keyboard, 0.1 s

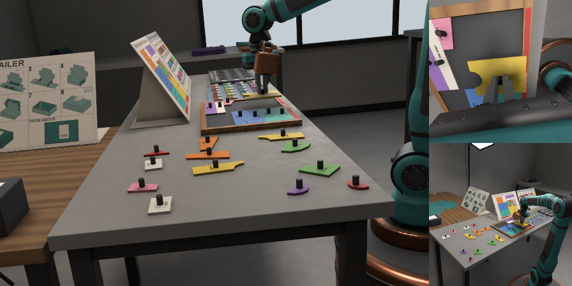R 134 259 1382, 0 100 0, 98 0 17, 11. Camera 331, -3 30 96, 100 9 0

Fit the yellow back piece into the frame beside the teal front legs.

> f2 x11
